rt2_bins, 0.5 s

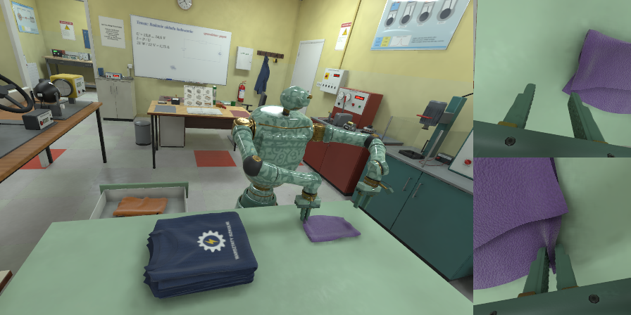R 470 25 795, 7 5 -100, -16 -99 -6, 10. L 507 303 879, 9 -14 -99, 1 -99 14, 45. Base. Camera 1165 -594 1459, -87 28 -41, 25 96 13

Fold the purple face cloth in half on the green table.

0 129 132 128 127 128 128 238 128 128 128 128 128 128 150 128 128 128
